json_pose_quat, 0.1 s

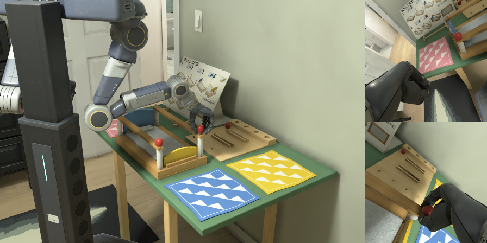R 265 -401 150, 0 0 -100, 81 -59 0, 18, tips 16 28 124, 21 59 125, 4 62 125, -13 56 122, -28 58 110. L 247 206 200, 0 0 -100, -94 34 0, 0, tips 13 -42 123, 22 -49 125, 3 -50 125, -13 -51 121, -28 -53 109. Base. Camera -1047 -839 783, 86 33 -40, 36 -93 0
{"right": {"position": [0.265, -0.401, 0.150], "rotation": [0.001, -0.891, -0.455, 0.000], "gripper": 0.018, "thumb": [0.016, 0.028, 0.124], "index": [0.021, 0.059, 0.125], "middle": [0.004, 0.062, 0.125], "ring": [-0.013, 0.056, 0.122], "little": [-0.028, 0.058, 0.110]}, "left": {"position": [0.247, 0.206, 0.200], "rotation": [0.001, 0.573, -0.819, 0.001], "gripper": 0.000, "thumb": [0.013, -0.042, 0.123], "index": [0.022, -0.049, 0.125], "middle": [0.003, -0.050, 0.125], "ring": [-0.013, -0.051, 0.121], "little": [-0.028, -0.053, 0.109]}, "base": [0.000, 0.000, 0.000]}

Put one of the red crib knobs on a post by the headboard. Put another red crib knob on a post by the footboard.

{"right": {"position": [0.265, -0.401, 0.149], "rotation": [0.003, -0.891, -0.455, 0.001], "thumb": [0.016, 0.027, 0.124], "index": [0.021, 0.060, 0.125], "middle": [0.004, 0.063, 0.125], "little": [-0.027, 0.058, 0.110]}, "left": {"thumb": [0.013, -0.045, 0.122], "index": [0.022, -0.051, 0.125], "middle": [0.004, -0.049, 0.125]}}
